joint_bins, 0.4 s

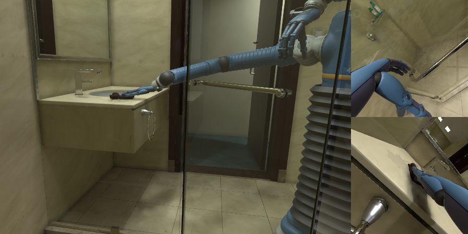R joints 32 82 -35 91 29 -51 74, 706 -853 728, 22 -22 -95, 68 -66 31, 31, tips 62 120 84, 26 161 111, 3 172 118, -19 163 112. L joints 117 27 -86 128 74 -96 100, 534 -44 1017, 0 0 -100, -100 0 0, 116, tips 15 27 139, 23 -111 142, 6 -111 142, -10 -112 137. Torso joints 236. Camera 1354 408 976, -57 -79 -21, -81 58 2

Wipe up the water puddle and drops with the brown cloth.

151 103 131 93 131 133 90 64 128 128 128 129 128 127 129 129 128 128 128 128 128 128 128 128 128 128 128 255 128 128 128 128 128 128 128 128 128 128 128 128 128
